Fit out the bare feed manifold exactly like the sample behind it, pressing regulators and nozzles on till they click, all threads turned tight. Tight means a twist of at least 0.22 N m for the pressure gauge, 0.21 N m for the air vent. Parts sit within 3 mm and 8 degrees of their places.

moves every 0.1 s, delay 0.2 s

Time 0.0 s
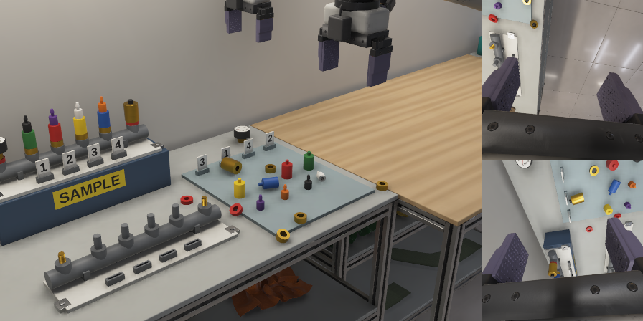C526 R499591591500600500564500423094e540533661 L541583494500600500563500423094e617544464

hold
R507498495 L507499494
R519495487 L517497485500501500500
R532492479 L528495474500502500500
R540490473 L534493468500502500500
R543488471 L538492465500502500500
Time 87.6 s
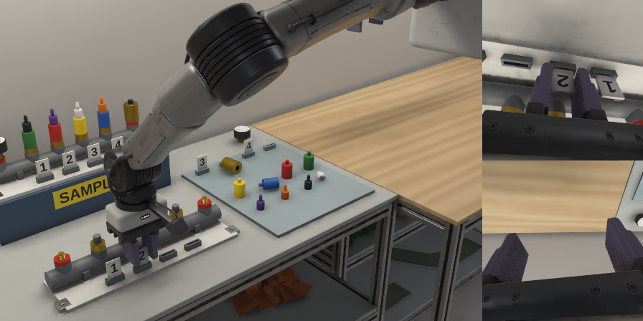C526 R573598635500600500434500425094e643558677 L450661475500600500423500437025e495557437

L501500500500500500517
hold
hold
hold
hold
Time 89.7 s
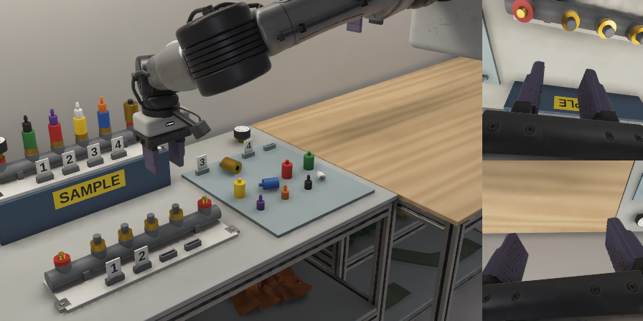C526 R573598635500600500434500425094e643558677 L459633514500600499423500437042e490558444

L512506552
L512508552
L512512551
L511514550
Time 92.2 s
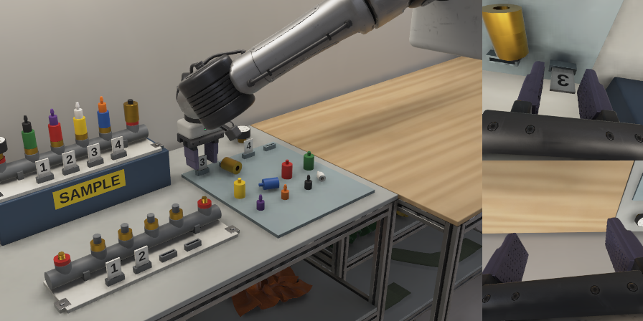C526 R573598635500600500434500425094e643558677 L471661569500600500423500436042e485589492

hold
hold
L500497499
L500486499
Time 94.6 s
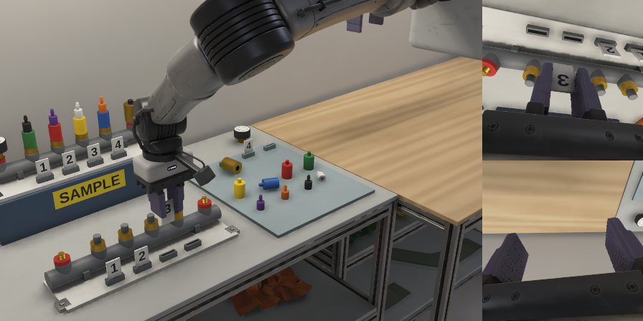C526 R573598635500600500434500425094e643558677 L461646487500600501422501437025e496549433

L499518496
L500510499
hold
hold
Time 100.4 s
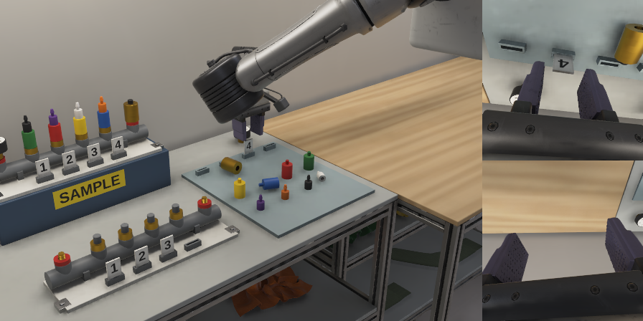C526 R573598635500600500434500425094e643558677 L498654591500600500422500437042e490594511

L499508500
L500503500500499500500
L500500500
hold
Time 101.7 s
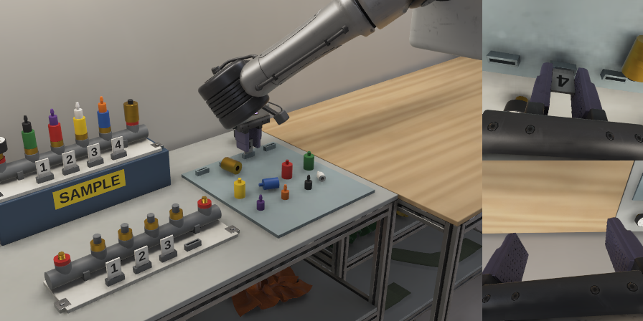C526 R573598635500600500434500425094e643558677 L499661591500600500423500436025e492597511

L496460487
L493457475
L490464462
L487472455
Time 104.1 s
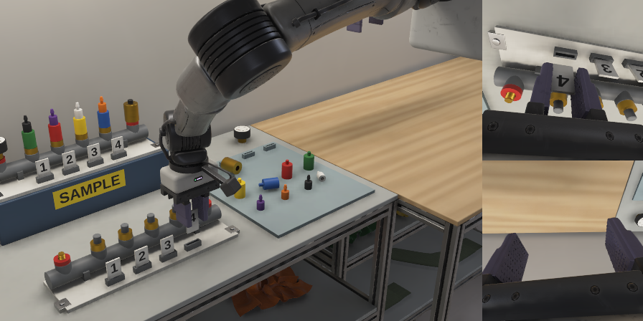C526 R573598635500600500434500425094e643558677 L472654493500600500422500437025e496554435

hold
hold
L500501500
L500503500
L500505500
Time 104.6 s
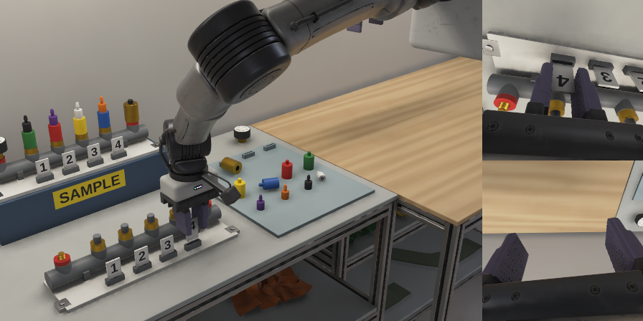C526 R573598635500600500434500425094e643558677 L472656492500600500423500437025e495556436

L500505500
L500506500
L500506500
L500506500
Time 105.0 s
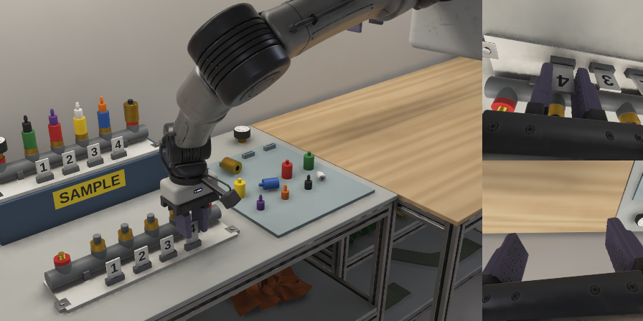C526 R573598635500600500434500425094e643558677 L472658492500600500423500437025e495557436

L500506500
hold
hold
hold
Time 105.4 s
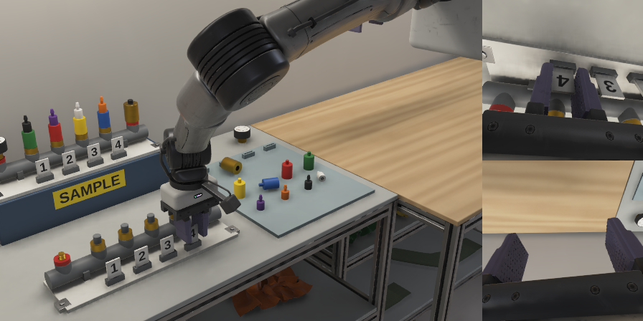C526 R573598635500600500434500425094e643558677 L472661492500600500423500437025e495559437

L500500499500500500516
hold
hold
hold
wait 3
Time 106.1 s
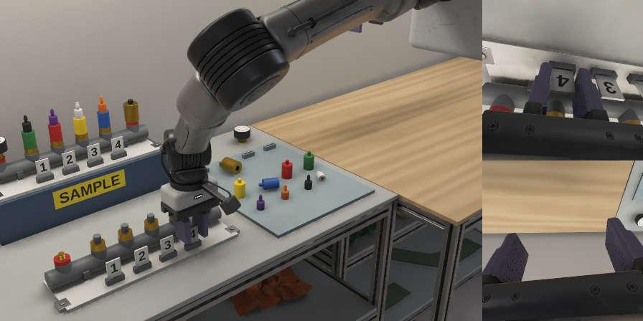C526 R573598635500600500434500425094e643558677 L472661492500600500422500437032e495559437

hold
L500495501
L501481502500501500500
L504468506501506501500
L509463515503515503500
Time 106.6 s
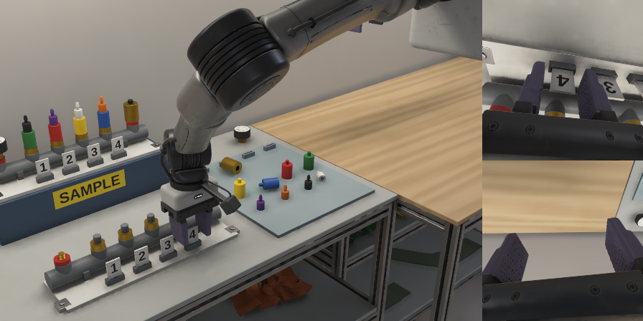C526 R573598635500600500434500425094e643558677 L472660492500600500422500437041e495558437

L514467525505523503500
L517475530507527503500
L518482531507529502500
L518486530507529502500
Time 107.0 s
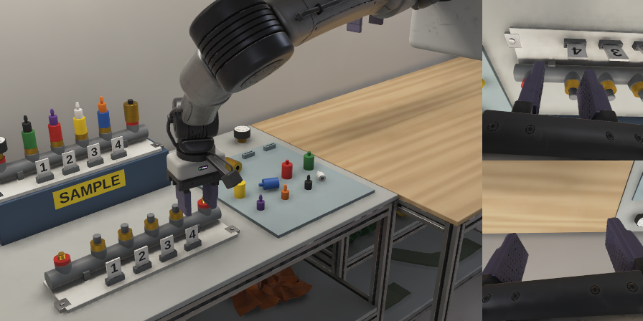C526 R573598635500600500434500425094e643558677 L475646498498600504412500453041e496551434

L519489530508529501500
L519492530508528500500
L520494530508528499500
L520496531507529499500
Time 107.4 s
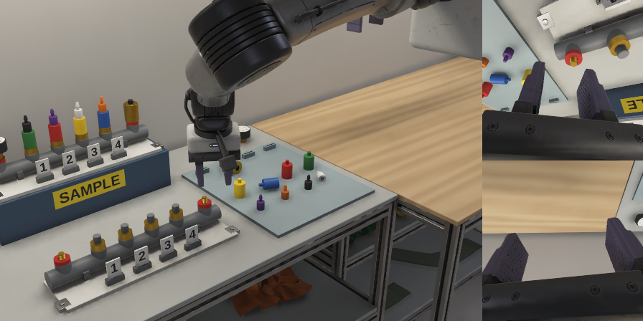C526 R573598635500600500434500425094e643558677 L483640511499599516400500494041e496552435

L520497530507529498500e491512514
L520498530507528497500
L519499529507528496500
L520502528506528496500
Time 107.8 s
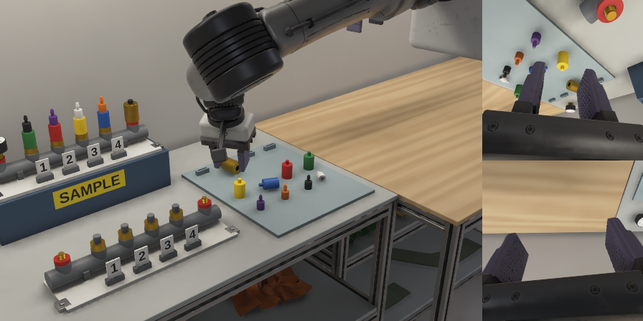C526 R573598635500600500434500425094e643558677 L491638524509596525406500535041e493557439

L521504528506529495500
L521506528505529494500
L520509527505528494500
L519512526504527494500
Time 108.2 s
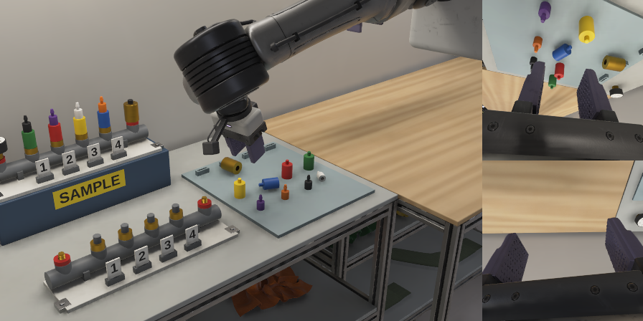C526 R573598635500600500434500425094e643558677 L500638536526593526428500570041e489565448

L518516523503525495500
L515520520502521495500
L511522514502515496500
L506520508501509498500
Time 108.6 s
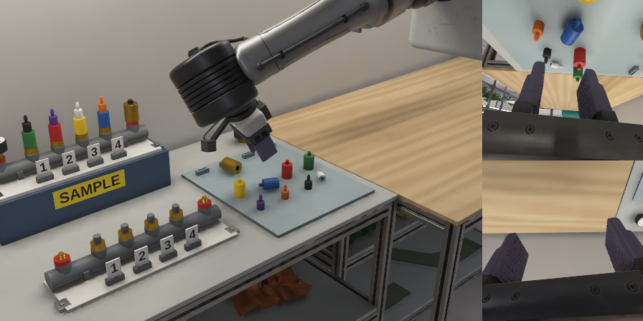C526 R573598635500600500434500425094e643558677 L508643547543589518461500592041e486576461

L503515503500504499500
L501508500
hold
hold
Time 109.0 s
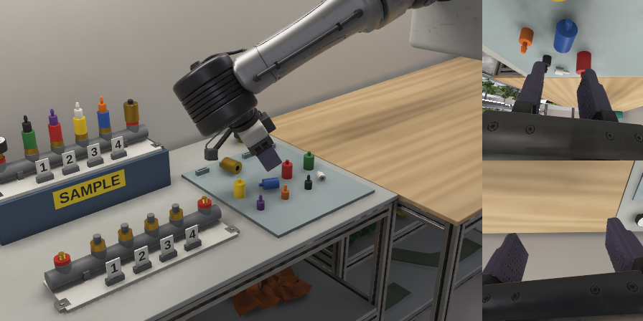C526 R573598635500600500434500425094e643558677 L511651551549587512476500597041e486582469

hold
L500510499
L501520498
L501524498
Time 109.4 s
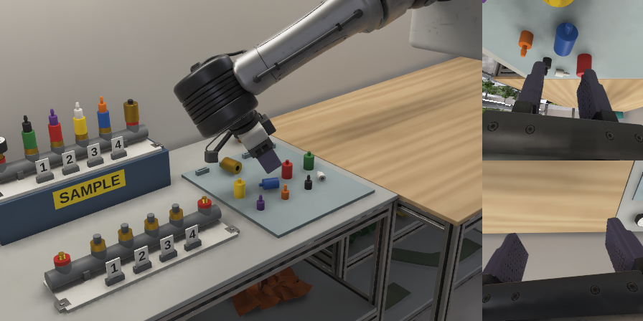C526 R573598635500600500434500425094e643558677 L511652551549586512476500597041e486583469

L500522499
L500518500
L500514500
L500507500
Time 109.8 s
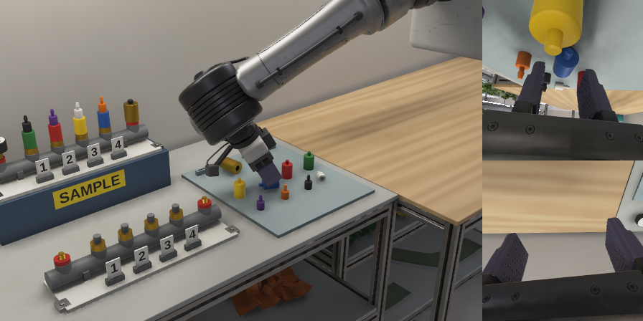C526 R573598635500600500434500425094e643558677 L511661550549586512476500597041e488586470

hold
L500500500
hold
L500500500500500500460
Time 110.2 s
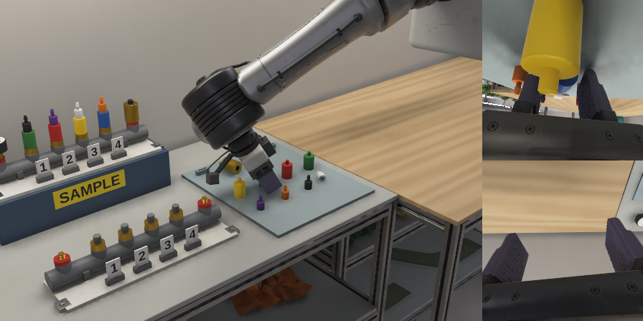C526 R573598635500600500434500425094e643558677 L511664550549587512476500597041e488588471

hold
hold
hold
hold
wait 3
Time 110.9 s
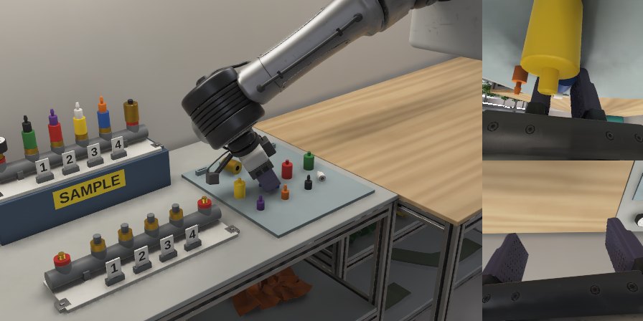C526 R573598635500600500434500425094e643558677 L511664550549586512476500597024e488588471

L500498500
L498487499500500502500
L495474496499500505500
L486466487497499512500
L477466479495498519500
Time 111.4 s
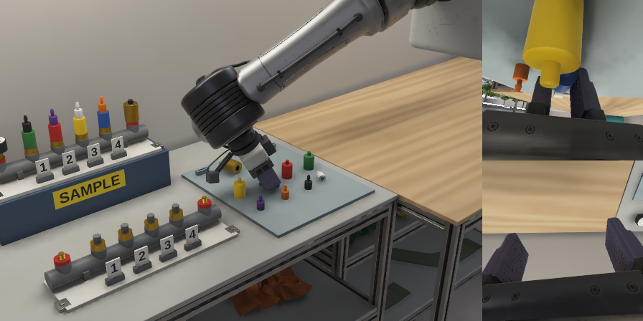C526 R573598635500600500434500425094e643558677 L511664550549587512476500597023e488587471

L472472473493497524500e494470479
L470478471492497526500
L470483471492497527500
L470487471492497527500
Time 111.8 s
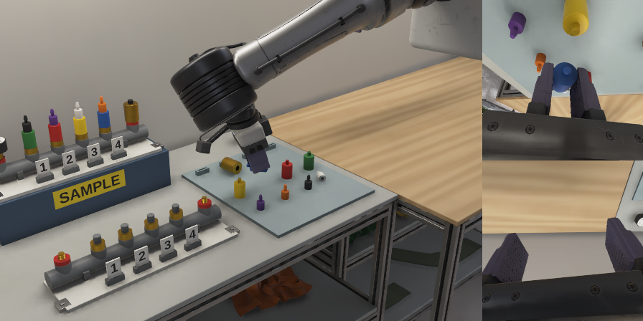C526 R573598635500600500434500425094e643558677 L504650544529595508474500596023e485576463

L470489471492496526500
L469490471491496526500
L469492471490497526500
L470494470490497527500
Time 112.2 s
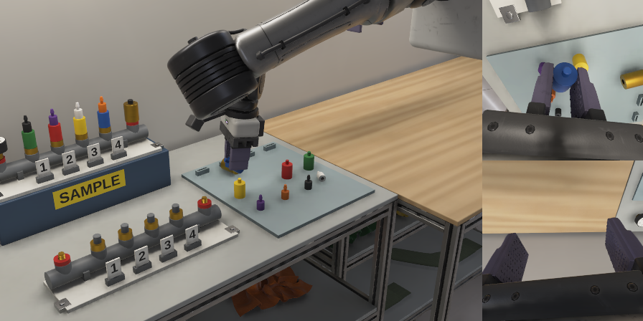C526 R573598635500600500434500425094e643558677 L490643530486599496468500595023e486569456

L471495470490497527500
L471496471490497526500
L472499472490497524500
L475501474490497523500
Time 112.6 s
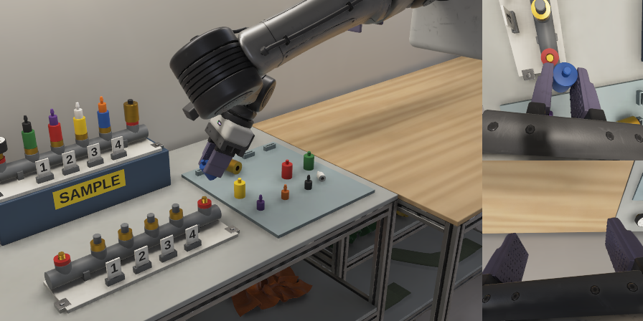C526 R573598635500600500434500425094e643558677 L477640517451585481464500593023e487568452

L479504477491498520500
L483507482493498516500
L488511488495499511500
L493512493497499507500
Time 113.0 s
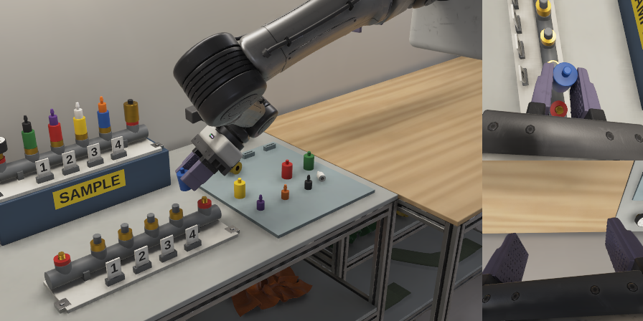C526 R573598635500600500434500425094e643558677 L467640506427561468460500592023e489570452

L497508496
L499503499500500501500
hold
hold
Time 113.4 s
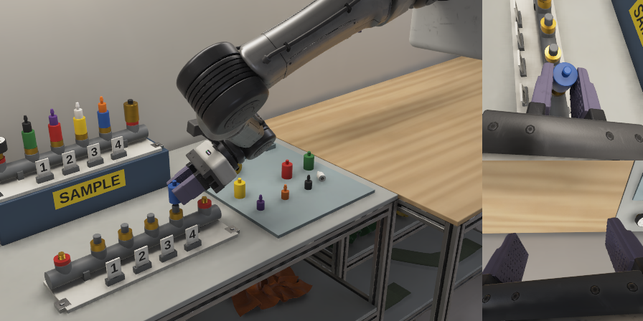C526 R573598635500600500434500425094e643558677 L463644503421550464459500591023e489574453

hold
L500502500
L500504500e498500503
L500505500
L499504500
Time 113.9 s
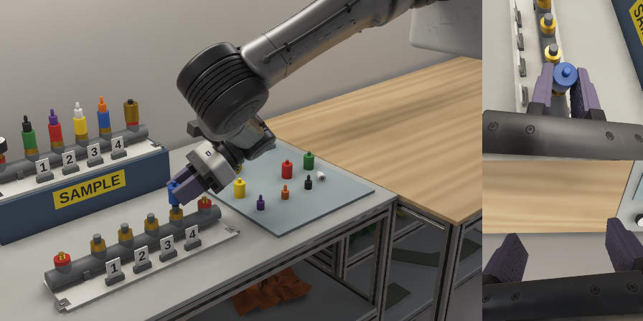C526 R573598635500600500434500425094e643558677 L463644503421550465459500591023e489574453

L500503499
L501502500
hold
L500501501
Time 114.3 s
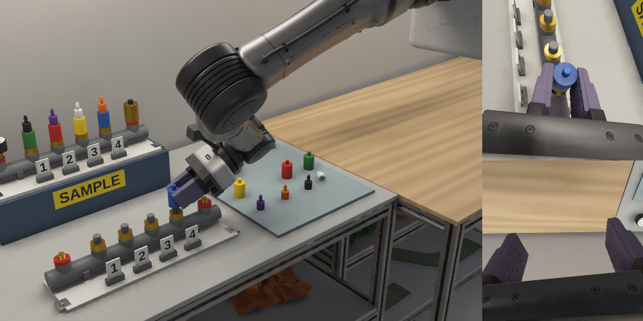C526 R573598635500600500434500425094e643558677 L463646503421550465459500591023e489574454

L499501500
L499502500
L499502500
L500503500
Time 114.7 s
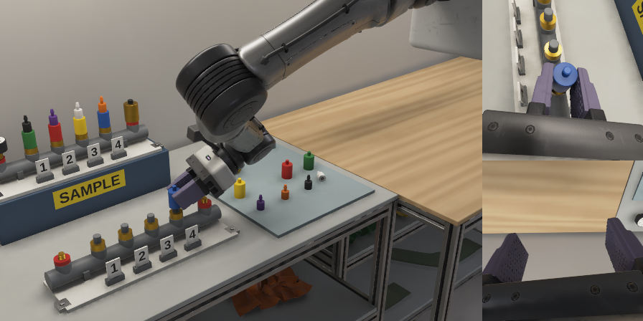C526 R573598635500600500434500425094e643558677 L463647503421550465459500591023e489575454

L500505500
L500506500
L500504500
hold
